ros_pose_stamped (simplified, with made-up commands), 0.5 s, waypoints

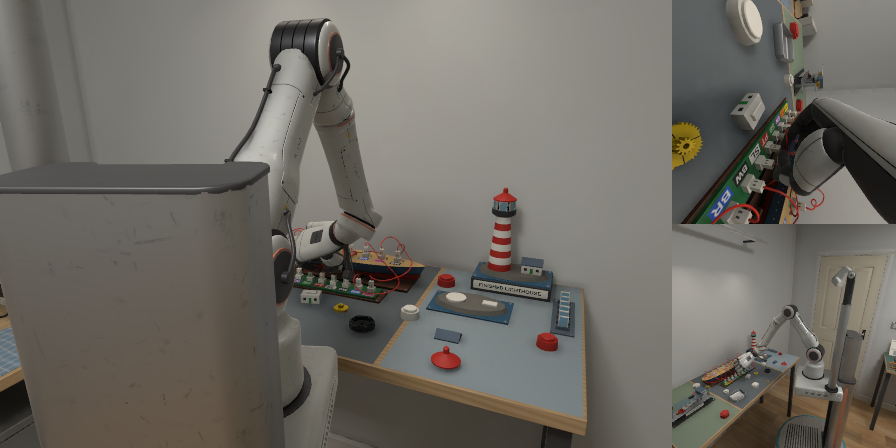R 689 -14 43, 69 -9 -72, 14 99 2, 0, tips 24 53 154, 26 78 158, 9 62 103, -14 57 92, -30 56 83. Base. Camera -491 -192 534, 95 11 -29, 11 -99 -2
pose: {position: {x: 0.6888, y: -0.0139, z: 0.0433}, orientation: {x: 0.069, y: 0.924, z: -0.019, w: 0.376}}
gripper: {position: 0.0000}
thumb: {thumb_x: 0.0242, thumb_y: 0.0533, thumb_z: 0.1542}
index: {index_x: 0.0264, index_y: 0.0783, index_z: 0.1575}
middle: {middle_x: 0.0092, middle_y: 0.0616, middle_z: 0.1032}
ring: {ring_x: -0.0142, ring_y: 0.0571, ring_z: 0.0916}
little: {little_x: -0.0302, little_y: 0.0557, little_z: 0.0826}
base: {forward: 0.0000, left: 0.0000, turn_left: 0.000}

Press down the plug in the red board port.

pose: {position: {x: 0.6874, y: -0.0137, z: 0.0326}, orientation: {x: 0.069, y: 0.925, z: -0.019, w: 0.374}}
gripper: {position: 0.0004}
thumb: {thumb_x: 0.0272, thumb_y: 0.0723, thumb_z: 0.1452}
index: {index_x: 0.0301, index_y: 0.0584, index_z: 0.1454}
middle: {middle_x: 0.0093, middle_y: 0.0615, middle_z: 0.0942}
ring: {ring_x: -0.0141, ring_y: 0.0581, ring_z: 0.0837}
little: {little_x: -0.0299, little_y: 0.0578, little_z: 0.0760}
